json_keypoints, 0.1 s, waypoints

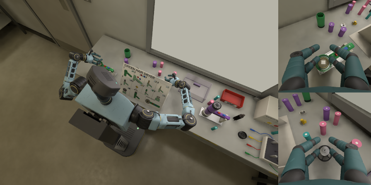R 561 -221 887, 40 69 -60, 86 -50 0, 19, tips 19 -18 131, 19 18 131, -19 19 132, -19 -19 131. L 407 386 976, 62 -38 -69, -52 -86 0, 24, tips 19 20 131, 19 -20 131, -19 -20 131, -19 20 131. Base. Camera -107 -314 1997, 35 21 -91, 47 -88 -2
{"right": {"points": [512.3, -303.6, 959.3, 543.7, -210.9, 887.1, 577.4, -230.6, 887.1], "thumb": [18.6, -17.6, 131.4], "index": [18.6, 17.6, 131.1], "middle": [-18.6, 19.4, 131.8], "ring": [-18.6, -19.3, 131.4]}, "left": {"points": [332.4, 431.7, 1058.7, 395.6, 367.6, 976.4, 418.3, 405.2, 976.2], "thumb": [18.6, 20.0, 131.0], "index": [18.6, -20.1, 131.1], "middle": [-18.6, -20.2, 130.9], "ring": [-18.6, 19.6, 130.9]}, "base": [0.0, 0.0, 0.000]}

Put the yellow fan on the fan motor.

{"right": {"points": [512.8, -303.8, 973.4, 543.7, -211.1, 901.1, 577.4, -230.5, 901.0], "thumb": [18.6, -17.9, 131.5], "index": [18.6, 18.3, 131.1], "middle": [-18.6, 10.4, 128.8], "ring": [-18.6, -10.8, 128.4]}, "left": {"points": [383.6, 358.5, 1056.2, 429.3, 278.0, 976.7, 461.0, 308.9, 975.9], "thumb": [18.6, 20.2, 130.9], "index": [18.6, -20.0, 131.2], "middle": [-18.6, -20.6, 130.9], "ring": [-18.6, 20.0, 130.9]}, "base": [0.1, -0.1, 0.000]}
